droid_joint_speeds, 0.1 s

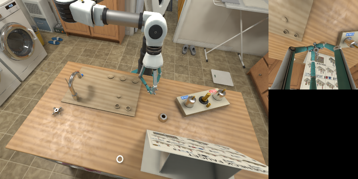R joints 69 79 -73 129 72 -84 12, 491 -395 166, 22 -6 -97, 78 61 14, 12, tips 0 -4 198, 16 9 199, -13 7 199. Torso joints 428. Base. Camera 756 -696 698, -47 35 -81, 55 84 5

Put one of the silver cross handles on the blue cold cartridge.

[0.26, -0.61, -0.17, -0.41, 0.20, -0.11, 0.32, 1.00, 0.000, 0.000, 0.000, 0.000, 0.000, 0.000, 0.000, 0.000, 0.000, 0.001, 0.000, 0.000, 0.00]
